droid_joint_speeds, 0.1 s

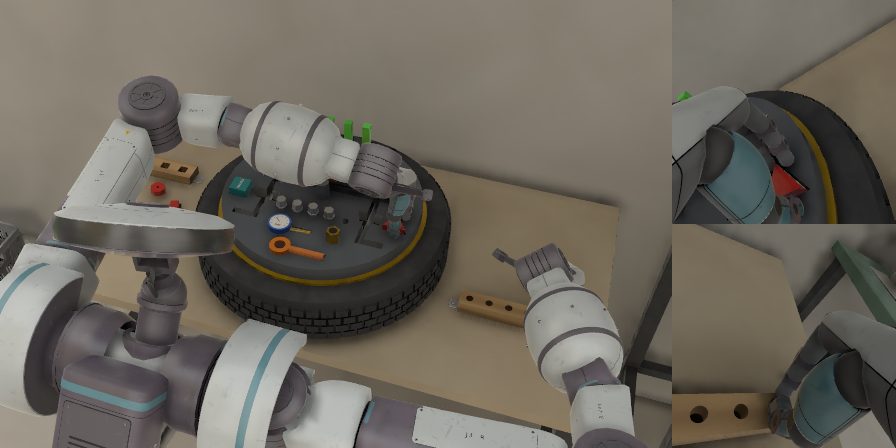R joints 140 90 -109 113 55 -64 63, 668 -588 56, 0 1 -100, 86 -50 0, 4, tips 21 39 153, 25 73 155, 9 54 90. L joints 139 6 -94 100 65 -88 98, 698 -243 181, -1 -4 -100, -100 -4 1, 39, tips 21 -28 153, 31 -84 155, 5 -90 154. Torso joints 263. Base. Camera -501 -511 1359, 68 23 -70, 32 -95 0

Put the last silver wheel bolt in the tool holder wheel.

[0.00, 0.00, 0.00, 0.00, 0.00, 0.00, 0.00, 1.00, 0.000, 0.009, -0.002, -0.006, -0.011, -0.002, 0.000, -0.003, -0.014, 0.00, 0.00, 0.00, 0.00, 0.00, 0.00, 0.00, 0.61, 0.000, 0.000, 0.000, 0.000, 0.000, 0.000, 0.004, 0.019, 0.000, 0.000, 0.000, 0.000, 0.00]
